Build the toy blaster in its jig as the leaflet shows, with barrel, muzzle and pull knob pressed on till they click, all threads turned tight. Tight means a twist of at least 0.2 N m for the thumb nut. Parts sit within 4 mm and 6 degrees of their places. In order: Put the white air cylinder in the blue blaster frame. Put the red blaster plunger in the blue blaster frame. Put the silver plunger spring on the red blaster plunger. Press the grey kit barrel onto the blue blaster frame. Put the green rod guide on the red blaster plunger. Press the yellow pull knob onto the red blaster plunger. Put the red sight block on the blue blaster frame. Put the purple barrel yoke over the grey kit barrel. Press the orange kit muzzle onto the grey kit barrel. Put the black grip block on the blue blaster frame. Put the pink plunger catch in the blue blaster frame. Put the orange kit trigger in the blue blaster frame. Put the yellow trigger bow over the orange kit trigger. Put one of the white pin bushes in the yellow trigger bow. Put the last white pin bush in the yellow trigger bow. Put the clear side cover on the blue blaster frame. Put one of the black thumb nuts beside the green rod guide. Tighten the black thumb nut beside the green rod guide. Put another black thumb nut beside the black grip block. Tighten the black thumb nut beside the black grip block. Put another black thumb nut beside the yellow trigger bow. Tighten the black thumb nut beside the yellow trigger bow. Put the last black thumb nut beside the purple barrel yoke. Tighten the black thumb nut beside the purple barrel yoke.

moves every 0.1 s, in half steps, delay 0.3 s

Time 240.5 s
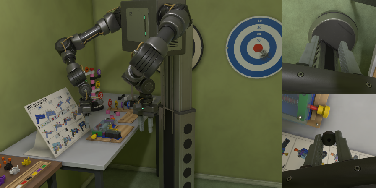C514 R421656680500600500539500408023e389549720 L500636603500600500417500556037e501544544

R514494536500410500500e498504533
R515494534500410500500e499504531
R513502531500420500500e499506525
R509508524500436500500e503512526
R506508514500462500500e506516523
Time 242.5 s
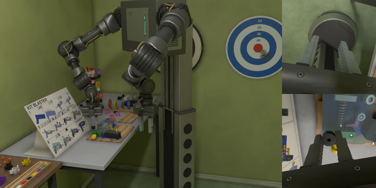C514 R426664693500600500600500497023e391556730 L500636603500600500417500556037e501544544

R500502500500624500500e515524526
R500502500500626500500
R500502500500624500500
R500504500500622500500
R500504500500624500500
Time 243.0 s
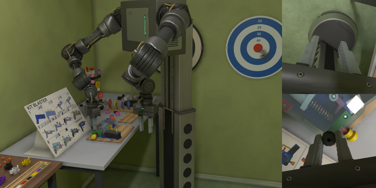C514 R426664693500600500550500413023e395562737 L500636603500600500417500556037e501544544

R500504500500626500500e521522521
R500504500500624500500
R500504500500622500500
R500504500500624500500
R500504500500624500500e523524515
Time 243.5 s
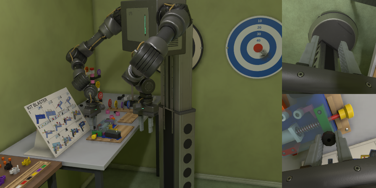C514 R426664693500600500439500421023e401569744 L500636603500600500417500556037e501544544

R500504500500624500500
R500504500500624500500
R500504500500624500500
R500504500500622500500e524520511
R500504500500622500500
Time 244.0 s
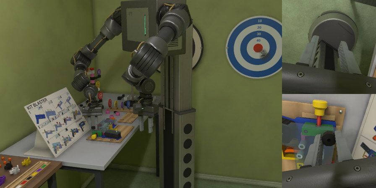C514 R426664693500600500400500507023e405573748 L500636603500600500417500556037e501544544

R500504500500616500500
R500504500500576500500
hold
hold
hold
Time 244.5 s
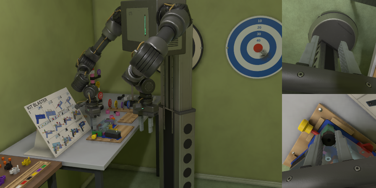C514 R426664693500600500454500589023e411579751 L500636603500600500417500556037e501544544

R500504500500502500510
hold
hold
hold
R500498500500474500500
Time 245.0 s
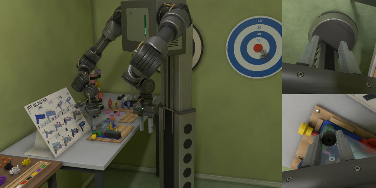C514 R426664693500600500460500592033e413580751 L500636603500600500417500556037e501544544

R500498500500428500500
R500498500500394500500e474478490
R500498500500380500500
R500500500500380500500
R502500501500378500500
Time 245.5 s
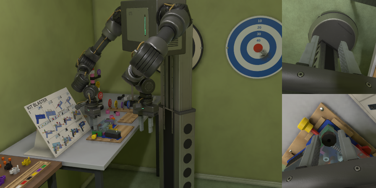C514 R426664693500600500426500567033e410577750 L500636603500600500417500556037e501544544

R500498500500378500500
R500498500500378500500e472474481
R500500500500380500500
R500500500500378500500
R500498500500380500500
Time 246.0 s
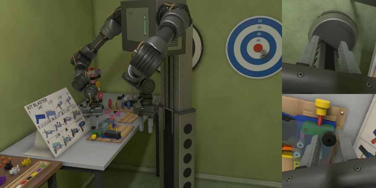C514 R426664693500600500405500467033e404572747 L500636603500600500417500556037e501544544

R500498500500378500500
R500498500500378500500e478476475
R502500501500380500500
R500498500500380500500
R500498500500380500500
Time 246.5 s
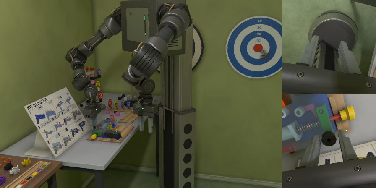C514 R426664693500600500484500401033e398566742 L500636603500600500417500556037e501544544

R500498500500380500500e482474469
R500500500500378500500
R500500500500378500500
R500500500500378500500
R500498500500380500500
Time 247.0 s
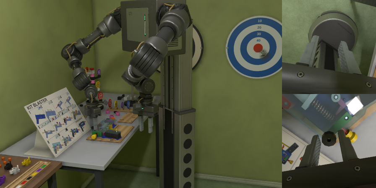C514 R426664693500600500579500438033e394560735 L500636603500600500417500556037e501544544

R500498500500378500500e492484477
R500498500500404500483
R500500500500450500500
R500500500
hold
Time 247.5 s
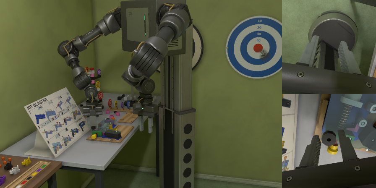C514 R426664693500600500594500535030e391555729 L500636603500600500417500556037e501544544

R500500500500526500500
R500500500500572500500
R500500500500608500490
R500500500500622500500
R500500500500626500500
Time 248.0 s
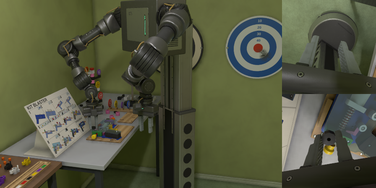C514 R426663693500600500598500520023e392556731 L500636603500600500417500556037e501544544

R502500501500626500500
R502500501500622500500
R502500501500624500500
R502500501500624500500
R500500500500622500500e517520520
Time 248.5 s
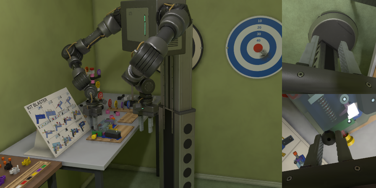C514 R426664693500600500571500430023e395562737 L500636603500600500417500556037e501544544

R500500500500622500500
R500500500500622500500
R502500501500622500500
R500500500500626500500
R500500500500624500500e519520514
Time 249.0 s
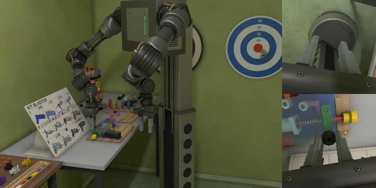C514 R426664693500600500462500408023e401569745 L500636603500600500417500556037e501544544

R500500500500624500500
R501500498500624500500
R501500498500622500500
R501500498500622500500
R500500500500622500500e522518511
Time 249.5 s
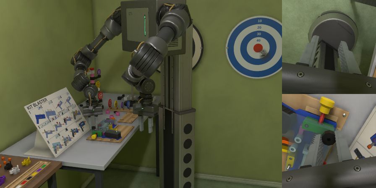C514 R426664693500600500400500493023e407575749 L500636603500600500417500556037e501544544

R502500501500622500500
R502502501500624500500
R502502501500598500510
R502500501500552500500
R500500500500516500500
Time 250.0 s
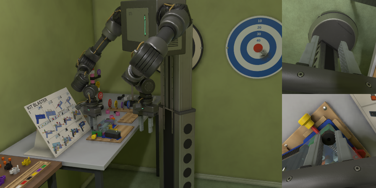C514 R426664693500600500447500585023e413580752 L500636603500600500417500556037e501544544

hold
hold
hold
hold
R502500501
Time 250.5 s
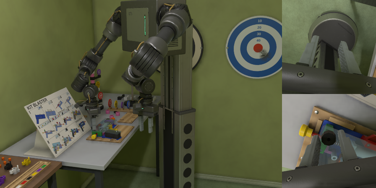C514 R426664693500600500468500595033e415581752 L500636603500600500417500556037e501544544

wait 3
R500500500500452500500
R500500500500404500500e476480491
R498500499500378500500
R498500499500378500500
R500500500500376500500
R499498502500378500500
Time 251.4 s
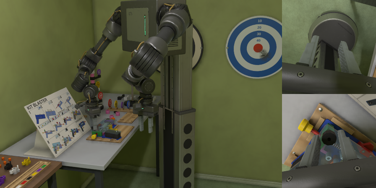C514 R426664693500600500432500573033e411578751 L500636603500600500417500556037e501544544

R500498500500376500500e474476484
R500498500500376500500
R500500500500376500500
R500500500500376500500
R500500500502376501500
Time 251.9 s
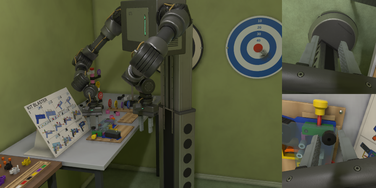C514 R426664693500600500401500484033e406574748 L500636603500600500417500556037e501544544

R500498500500378500500e476476476
R500500500500378500500
R500500500500378500500
R500500500500376500500
R500498500500376500500
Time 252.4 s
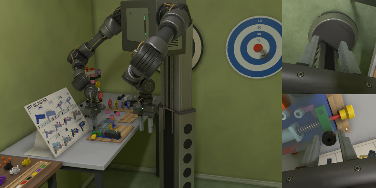C514 R426664693500600500479500402033e399567743 L500636603500600500417500556037e501544544

R500498500500378500500e482474471
R500498500501378498500
R500500500501378498500
R500500500500376500500
R500500500500378500500
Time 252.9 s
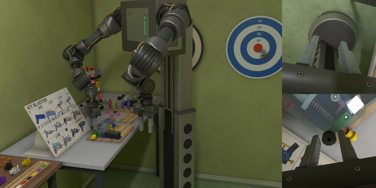C514 R426664693499600500570500429033e396563738 L500636603500600500417500556037e501544544

R500498500500386500483e486474464
R500498500500426500500
R500500500500470500500
hold
R500500500500508500500
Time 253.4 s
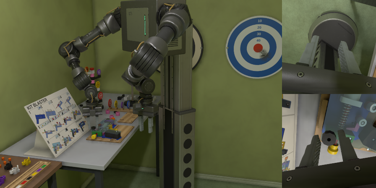C514 R426664693500600500596500527033e392556731 L500636603500600500417500556037e501544544

R500500500500548500500
R500500500500594500500
R500500500500618500490
R500500500500624500500
R502500501500622500500
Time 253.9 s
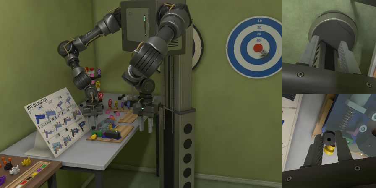C514 R426663693500600500598500519023e392557732 L500636603500600500417500556037e501544544

R502500501500624500500
R502500501500624500500e516522522
R501500498500622500500
R500502500500624500500
R500502500499624502500
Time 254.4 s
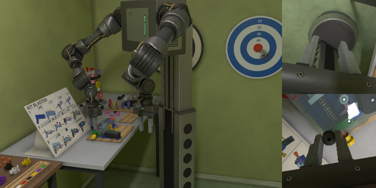C514 R426663693500600500570500429023e396563739 L500636603500600500417500556037e501544544

R500502500499624502500
R500502500500624500500e520520517
R500502500500624500500
R502502501500622500500
R502502501499622502500
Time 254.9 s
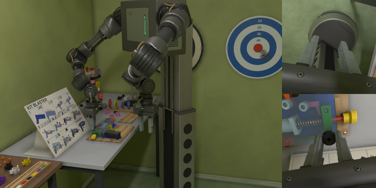C514 R426664693500600500470500405023e401569744 L500636603500600500417500556037e501544544

R502502501499622502500
R500502500499622502500e521520513
R500502500499624502500
R500502500499624502500
R502502501499622502500
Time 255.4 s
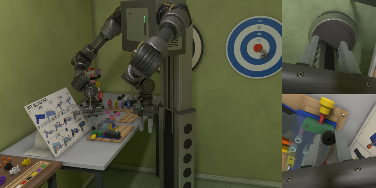C514 R426664693500600501400500493023e407575749 L500636603500600500417500556037e501544544

R502502499499622502500
R502502499499614502510e522518509
R502502499499576502500
R500502500499534502500
hold
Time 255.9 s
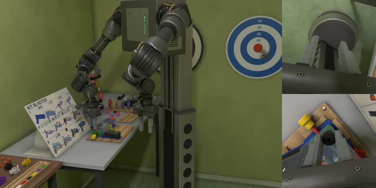C514 R426664693500600500447500585023e414581752 L500636603500600500417500556037e501544544

hold
hold
hold
hold
R501498498500452500500
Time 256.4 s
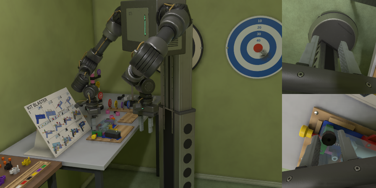C514 R426664693499600500469500595033e415581752 L500636603500600500417500556037e501544544

R501498498500402500500
R501500498500378500500
R502500501500378500500
R502500501500376500500e470476489
R502498501501376498500
R500500500500376500500
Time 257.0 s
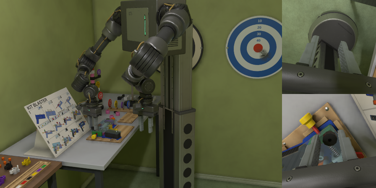C514 R426664693499600500413500549033e411578751 L500636603500600500417500556037e501544544

R500500500500376500500
R500500500500376500500
R502498501500376500500
R502500501500376500500e475474480
R500500500500378500500
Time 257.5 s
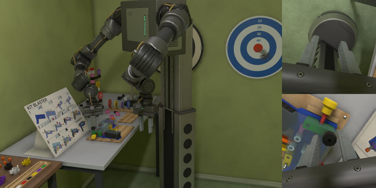C514 R426664693500600500411500454033e405573748 L500636603500600500417500556037e501544544

R498498499500378500500
R500498500500378500500
R500498500500376500500
R502500501500376500500
R499500502500376500500e479472473
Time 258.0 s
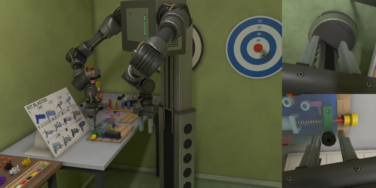C514 R426664693500600500510500401033e398566742 L500636603500600500417500556037e501544544

R500500500500376500500
R498498499500378500500
R500500500500378500500
R499500502500376500500
R500500500500384500483
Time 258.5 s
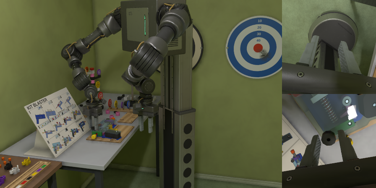C514 R426664693500600500593500463033e394560735 L500636603500600500417500556037e501544544

R501498498498426499500
R500500500500470500500
hold
R500500500501508498500
R500500500501548498500e503506509
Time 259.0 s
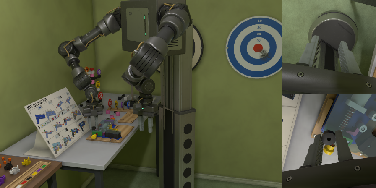C514 R426664693500600500592500538023e392556730 L500636603500600500417500556037e501544544

R500500500500592500490
R500500500500618500500
R500500500500624500500
R502500501500624500500e515522527
R502500501500624500500
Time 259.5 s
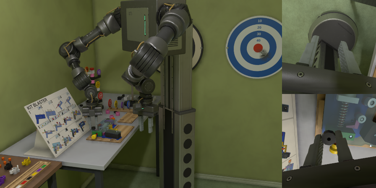C514 R426664693500600500599500486023e393559734 L500636603500600500417500556037e501544544

R502500501500622500500
R500500500500624500500
R500500500500624500500
R500500500500624500500e518522518
R502500501502624501500
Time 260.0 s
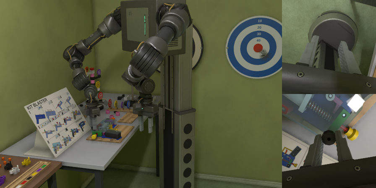C514 R426664693500600500533500406023e398565741 L500636603500600500417500556037e501544544

R502500501502624501500
R502500499500624500500
R500500500500622500500
R500500500500624500500
R500500500500622500500e519516512
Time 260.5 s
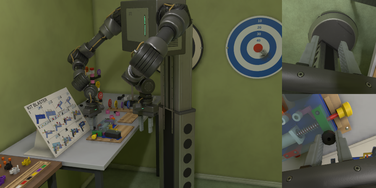C514 R426664693500600500432500426023e403571746 L500636603501600500417500556037e501544544

R500500500500624500500
R501500498500624500500
R501500498500624500500
R501500498500624500500
R500500500500624500500e522518511
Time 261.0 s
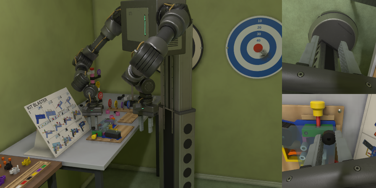C514 R426664693500600500401500516023e407575749 L500636603500600500417500556037e501544544

R500500500500616500510
R500500500500576500500
R502500501500532500500
hold
hold
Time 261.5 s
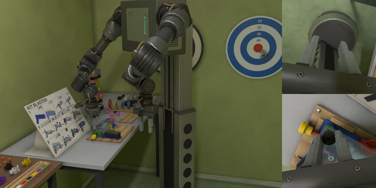C514 R426664693501600500468500595033e414581752 L500636603500600500417500556037e501544544

hold
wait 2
R500500500500452500500
R500500500500404500500
R498500499500378500500
R498500499500378500500e472476489
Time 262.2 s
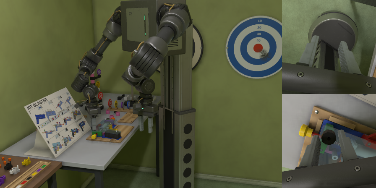C514 R426664693501600500468500595033e415581752 L500636603500600500417500556037e501544544

R499500502500376500500
R499498502500378500500
R499498502500376500500
R500498500500376500500
R500500500500376500500e474478484
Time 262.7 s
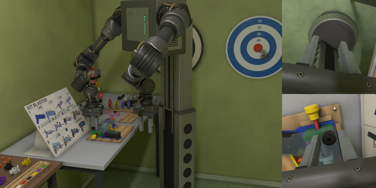C514 R426664693500600500402500519033e409576750 L500636603500600500417500556037e501544544

R500500500500376500500
R498500499500376500500
R500500500500378500500
R500500500500376500500e477474478
R500500500500378500500
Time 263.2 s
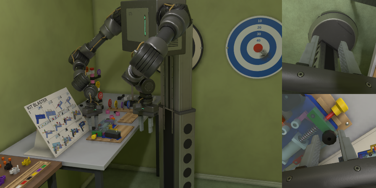C514 R426664693500600500438500422033e403571746 L500636603500600500417500556037e501544544

R501498498500376500500
R502500499500376500500
R500500500500376500500
R500500500500376500500
R500498500500378500500e481472467
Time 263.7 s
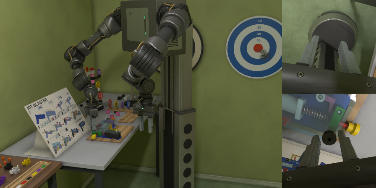C514 R426664693499600500550500414033e397564740 L500636603500600500417500556037e501544544

R502500501500378500500
R500500500502376501500
R500500500502386501483
R500498500501426498500
R500498500501468498500
